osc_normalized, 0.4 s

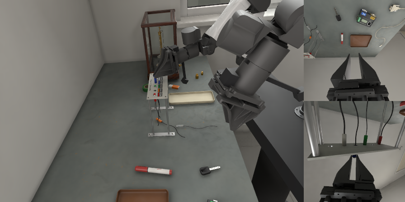R 512 -186 1012, 95 29 -12, -29 96 3, 12. L 368 230 1090, 50 0 -87, 0 100 -1, 25. Camera 554 592 1445, -1 -81 -58, -99 9 -11

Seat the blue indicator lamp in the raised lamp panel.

[0.001, 0.000, -0.057, -0.001, 0.006, 0.000, 0.76, 0.000, 0.000, 0.000, 0.000, 0.000, 0.000, 0.34]
